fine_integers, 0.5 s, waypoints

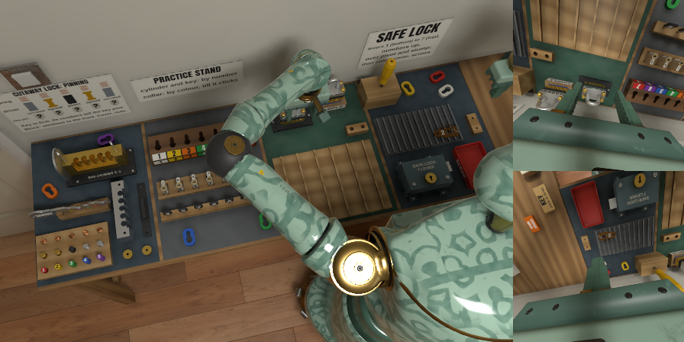R 420 -260 248, 1 -1 -100, 1 100 -1, 0. L 501 213 175, 2 0 -100, 0 100 0, 60. Base. Camera -41 447 1258, 35 -7 -93, -21 -98 0
42022,-26036,24822,121,31319,-140,0,50129,21272,17543,35,31260,-73,5989,0,0,0

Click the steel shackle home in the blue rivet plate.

42023,-26055,24800,121,31314,-150,0,48415,21299,18266,34,31377,-65,5994,-2,4,1
